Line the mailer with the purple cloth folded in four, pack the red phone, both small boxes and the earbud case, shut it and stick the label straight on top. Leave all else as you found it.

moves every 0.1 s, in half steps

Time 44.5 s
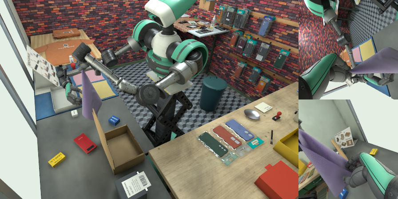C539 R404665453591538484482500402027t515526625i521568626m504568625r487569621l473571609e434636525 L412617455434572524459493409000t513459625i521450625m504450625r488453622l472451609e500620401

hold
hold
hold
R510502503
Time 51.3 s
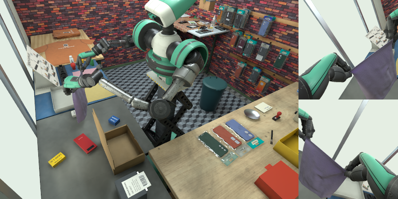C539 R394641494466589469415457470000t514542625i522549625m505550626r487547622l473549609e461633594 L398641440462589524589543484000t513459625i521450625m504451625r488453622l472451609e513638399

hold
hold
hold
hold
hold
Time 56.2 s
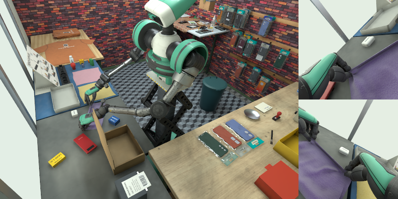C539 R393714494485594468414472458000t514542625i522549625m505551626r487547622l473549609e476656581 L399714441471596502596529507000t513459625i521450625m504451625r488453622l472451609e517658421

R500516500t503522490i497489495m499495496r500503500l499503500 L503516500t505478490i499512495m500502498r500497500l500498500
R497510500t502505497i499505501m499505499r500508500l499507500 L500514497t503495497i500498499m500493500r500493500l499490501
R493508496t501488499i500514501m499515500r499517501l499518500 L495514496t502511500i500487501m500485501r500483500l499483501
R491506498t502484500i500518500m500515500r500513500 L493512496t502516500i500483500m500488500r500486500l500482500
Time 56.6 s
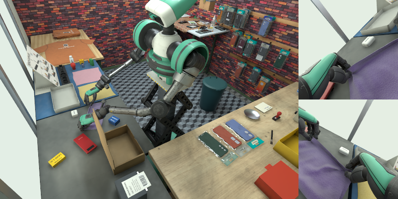C539 R393715493484593467414471458003t514540623i522557626m504560625r487559622l472560610e477657580 L399714440470595502595530508002t513458623i521443626m504441625r488442622l471438610e517658422

R490504497t502481501i499514498m500513500r501508499l500510500 L491508498t503520501i500482500m500487500r500492499l501489499
R493504496t501482501m500505500r501507499l501506500 L494508500t502520502i500492499m500494500r500493500l501495499
R495504496t500484501i500503500l501504500 L496508502t502519502
R497504497t499485501 L496508502t502518502i500502499
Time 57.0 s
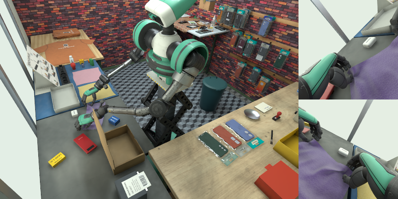C539 R391714493484593467414470458026t517527623i521568625m504568625r488567621l473569609e476657580 L397713440470595502595530508023t515470622i521432625m504432625r488433622l472431609e515657423

R494500498t499495502i500501501r500499500l500499500 L494504500t502517502i500501500
R491494498500500497500t499507500i500498499m500498499r500496500l500497500 L493496499t502516503
R486492498501500496500t500518497i500493498m500496498 L487496500501500496500
R479492498502500494500t501524493i500490497m501494498 L480498499501500493500t500511501i500499500r500499500l500498500
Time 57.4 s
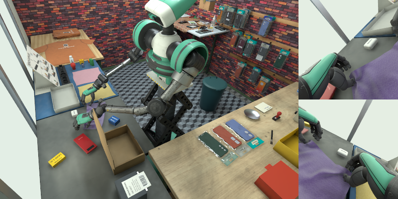C539 R389713492486594468413473458013t516536622i521564624m504565624r488564621l473567609e473656580 L394712440472596502596528508036t516483624i521432625m504432625r488432622l472431609e513656423

R487480497505500491500t501515495i500494498m500497499r500501500e466480506 L490486499502500488500t499495500i500502500m500501500r500504500l500504500
R506462500507500485500t500497501i500501501m500501501r500503500l500502500 L507466501503500484500t499495500i500495500m500495500r500495500l500495500
R531444503507500485500t498477506i500512503m500510502r500509500l500509500 L527442502503500484500t499500500i500490500m500489500r500489500l500489500e510492464
R550434506506500490500t498469506i500519503m500516502r500515500l500513500 L544434503502500488500i500489500m500489500r500489500l501488500e526498457
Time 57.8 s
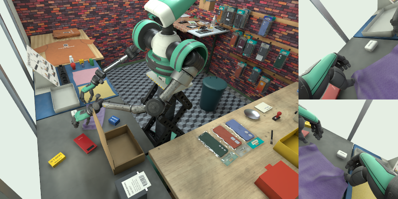C539 R392704493494596472411482458020t516532623i521567625m504568625r488570621l472572610e468651583 L397704440482598503598517509042t515482625i521426625m504425625r488425622l472423610e511653420

R568438510i500515501r500512500l500512500 L559436505r500492500l500492500
R575446513500500500500m500508500 L569444508500500500500i500497500
R556466511499500502500 L553464505499500502500t500501500m500499500
R525484505 L524484502
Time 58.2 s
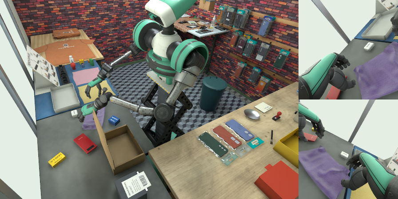C539 R405694495494596472411482458049t515515625i521579625m504579625r488579621l472581610e474647590 L409694441482598502598518509049t515485624i521421625m504421625r487420622l472418610e521655412

hold
hold
hold
hold
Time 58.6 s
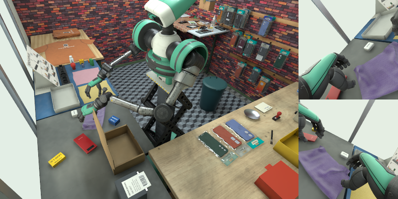C539 R404695495495596472411483458050t515514625i521579625m504579625r488579621l472581610e474646591 L409695441483598503598517509050t515485624i521421625m504421625r487420622l472418610e521655412

R503500500
R503500500 L502498501
L502498501
hold
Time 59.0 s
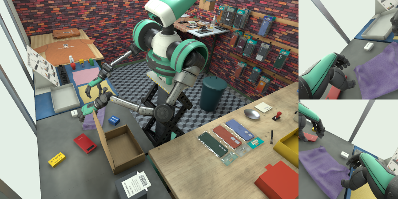C539 R405695495495596472411483458050t515514625i521579625m504579625r488579621l472581610e474646591 L409694441483598503598517509050t515485624i521421625m504421625r487420622l472418610e521655412

hold
R501498493502494501500 L500498506499516502500
R500498484504490501500 L502498513496532502500
R498500477506486500500 L503502518494538500500
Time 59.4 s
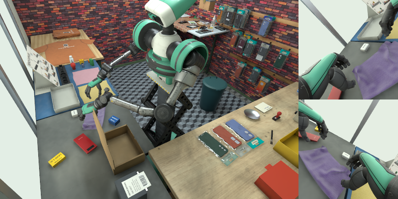C539 R405694493495596474413483453050t515514625i521579625m504579625r488579621l472581610e472646590 L410694443482598503598518494050t515485624i521421625m504421625r487420622l472418610e521654410

R496504471506482500500 L505508525494538500500
R493508465506480502500 L508514531494538500500
R493512462506480502500 L513516534494536500500
R489514460504478501500 L517518535496536499500
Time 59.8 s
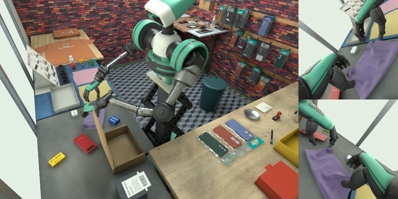C539 R403697485498598478421485440050t515514625i521579625m504579625r488579621l472581610e465646586 L412698450483599503593517467050t515485624i521421625m504421625r487420622l472418610e520652407

R487514460504478501500 L520518535496538499500
R485514462506476502500 L523518535496538499500
R483516465506474502500 L524518533494538500500
R482514469506474502500 L525516532494538500500
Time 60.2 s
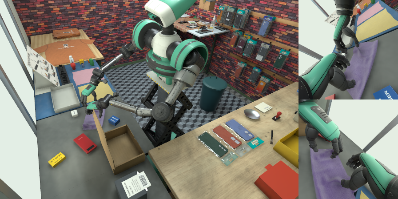C539 R400700477501598482434487426050t515514625i521579625m504579625r488579621l472581610e457647579 L417702457484599503580515442050t515485624i521421625m504421625r487420622l472418610e519650405

R482514472506472502500 L524514531496538499500e488486493
R485512474506470502500 L521510528496536499500
R487510478506470502500 L516508527494536498500
R490508481506468502500 L514506527494538498500
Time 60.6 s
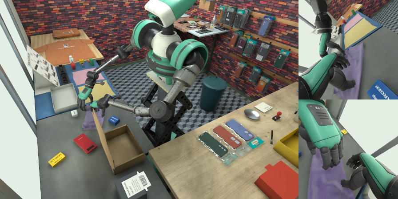C539 R397703472502599488451490413050t515514625i521579625m504579625r488579621l472581610e451647572 L421704463487599503562511422050t515485624i521421625m504421625r487420622l472418610e516647405

R493508484506466502500 L508504528496538499500
R496508486505464504500 L502504525496538499500
R499506489505464504500 L496504523494538498500
R502506491505464504500 L492504522494536498500
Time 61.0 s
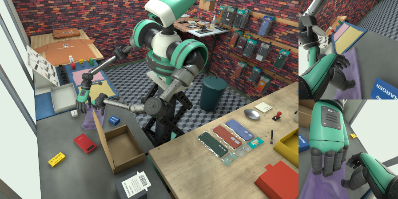C539 R396704470503600492475493403050t515514625i521579625m504579625r488579621l472581610e446646566 L422705468489599502538507408050t515485624i521421625m504421625r487420622l472418610e510645409

R506506492505462504500 L489504522494536498500
R508508494506462505500 L487504518497534497500
R507510495505464504500 L490508515497530497500
R505522497505470504500 L492520509496524499500
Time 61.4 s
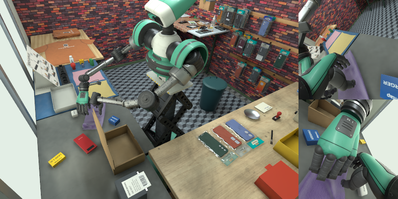C539 R397707469501600497502497400050t515514625i521579625m504579625r488579621l472581610e444646560 L419707471491600502516503401050t515485624i521421625m504421625r487420622l472418610e502642418

R504534498503478503500 L496532507497516500500e474488533
R503542500502488501500 L499542504500508500500e480492527
R502542501502496501500 L500544500e486494522
R502530501 L500530500e493500515
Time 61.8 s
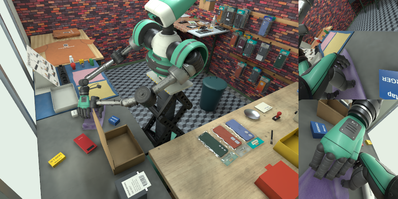C539 R397715468500600498510498400051t515513625i521579625m504579625r488579621l472581610e444648556 L419715472491600502510503401050t515486624i521421625m504421625r487420622l472418610e498641425

hold
L501510498
Rt501501500
Rt501504500i500497500m500498500r500498500l500499500 Lt501497500i500503500m500503500r500503500l500501500
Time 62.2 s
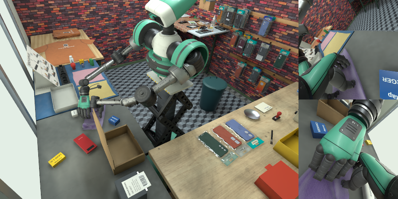C539 R398715468500600499510499400051t514513624i521579625m504579625r488579621l472581610e444648555 L419715472491600501510502401050t515486624i521421625m504421625r487420622l472418610e497640425

Rt501506500i500495500m500495500r500495500l500497500 Lt501495500i500505500m500505500r500505500l500503500
Ri500495500 Lr500505500
Ri500495500m500496500r500495500l500497500 Li500505500m500505500r500506500l500503500
Rt500505500i500495500m500496500r500496500l500496500 Lt500495500i500505500m500505500r500506500l500503500
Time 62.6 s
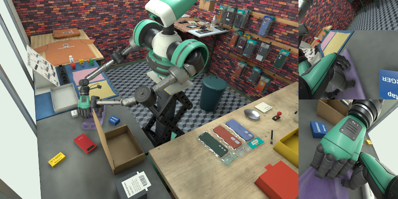C539 R398715468499600499510499400043t515516625i521573625m504574625r488574621l472578610e444648555 L419715472491600501510502401043t515484624i521426625m504427625r488427622l472422610e497640425

Rt500505500i500495500m500496501r500496500 Li500505500m500505500r500506500l500503500
Rt500505500i500495500m500496501r500496500l500496500 Lt501500500i500505500m500505500r500506500l500503500
Rt501506500i500495500m500496500r500496500l500496500 Lt501501500i500505500m500505500r500506500l500504500
Rt501506500i500495500m500495500r500496500l500496500 Li500505500m500505500r500506500
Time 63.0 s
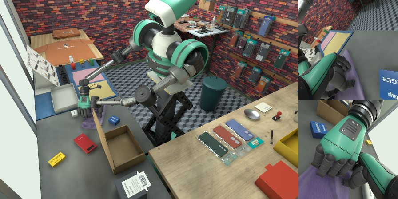C539 R398715468499600499510499400034t515519625i521568626m504569625r488569621l472573610e444648555 L419715472491600501510502401037t514484624i521432625m504433625r488435622l472426610e497640425

Rt501506500i500494500m500495500r500496500l500496500 Li500505500m500505500r500506500l500504500
Rt500506500i500494500m500495500r500496500l500495500 Li500505500m500505500r500506500l500505500
Rt500506500i500494500m500495500r500496500l500495500 Li500505500m500505500r500506500l501505500
Rt500507499i500494499m500495500r500496500l500494500 Li500505500m500505500r500506500l501506500
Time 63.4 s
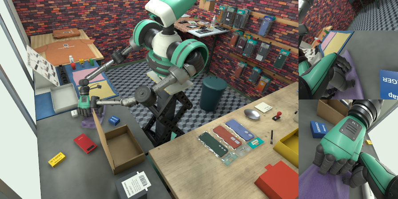C539 R398715468500600499510499400023t515524625i521561626m504562625r488564621l472567610e444648555 L419715472491600502510503401031t514484624i521437625m504439625r488442622l472432610e497640425

Rt500507499i500493499m500496500r500496500l500494500 Li500505500m500505500r500506500l500506500
Rt501507500i500494500m500496501r500496500l500494500 Li500506500m500505500r500506499l500506500
Rm500496500r500496500l500494500 Li500506500m500505500r500506499l500506500
Rt501505500i500495500m500496500r500496500l501494500 Li500506500m500505500r500506500l500506500
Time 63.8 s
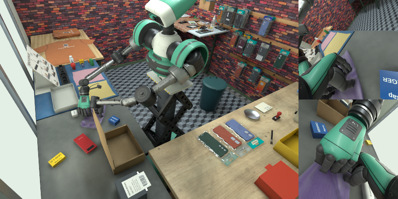C539 R398715468500600499510499400011t515530625i521555626m504557625r488559621l472559610e444648555 L419715472491600502510503401025t514484624i521443626m504445625r487449621l472439610e497640425

Rt500506500i500493499m500495500r500496500l501494500 L501510496498500499500i500506500m500505500r500505500l500506500
Rt500506500m500496500r500496500l500494500 Li500506500m500505500l500506499
Rt500506500i500494499m500496500r500496500l500494499 Li500506499m500505500l500506499
Rm500495500r500496500l500494499 Lt501494500m500501500l500507500
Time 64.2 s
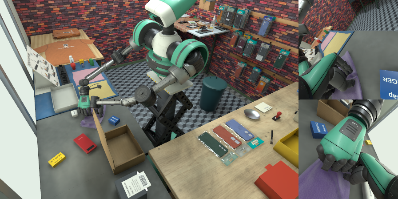C539 R398715468500600498510499400003t515534625i521551626m504552625r488554621l472552609e444648555 L419715472491600502510503401018t514484624i521450626m504451626r487453621l472447609e497640425

Rt500502499r500496500 Lt502483498i500507497m500502498
Rm500495500r500495500 Lt503474495i499510496m500505497
Rt501514496i499494497m500498498r500495500 L501508498t503470492i499513494m500507496
Rt502524492i498489495m500497497 Li499511495m500507497
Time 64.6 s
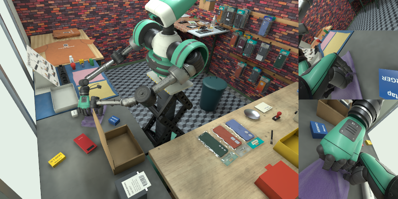C539 R398715468500600499510499401001t515534625i521550625m504549625r488548622l472549609e444648555 L419715471491600501510502401001t514470623i519454624m504454624r487453621l472451610e497640425

Rt503531488i498486494m500495496 Lt503478493i500512494m501507498
hold
Ri499484493 Lt504477492i500513494
hold
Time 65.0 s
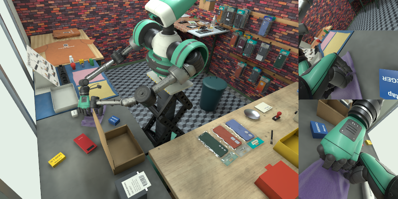C539 R398715468500600498510498400000t516537625i523550626m503549624r488547621l472549609e444648555 L419715471491600501510502401000t514469623i520454624m505455625r487453621l472451610e497640425

hold
Rt502528488
Lt503476492
R500504503 L503502500
R500486503m501494497 L501484498
